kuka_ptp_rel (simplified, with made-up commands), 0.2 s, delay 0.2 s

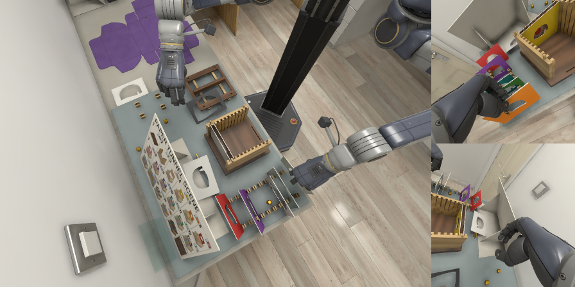R joints 69 72 -59 105 75 -78 3, 508 -280 271, 15 5 -99, 90 40 15, 22, tips 15 28 124, 23 65 126, 6 65 125, -10 40 66, -21 39 60. L joints 48 96 -100 93 90 -51 12, 527 162 148, -11 8 -99, -81 57 13, 0, tips 15 -41 123, 23 -53 125, 3 -51 125, -9 -41 58, -21 -40 52. Torso joints 569. Base. Camera 760 -16 813, -29 -16 -94, -47 88 -1

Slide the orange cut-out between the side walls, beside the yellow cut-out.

R: PTP_REL {A1 -0.04, A2 -0.04, A3 -0.07, A4 -0.03, A5 -0.07, A6 0.05, A7 -0.01}
R: GRIP(21.3)
L: PTP_REL {A1 -0.10, A2 0.44, A3 7.17, A4 6.10, A5 -2.42, A6 -5.83, A7 7.56}
L: SET_little({little_x -0.4, little_y -1.0, little_z -1.0})
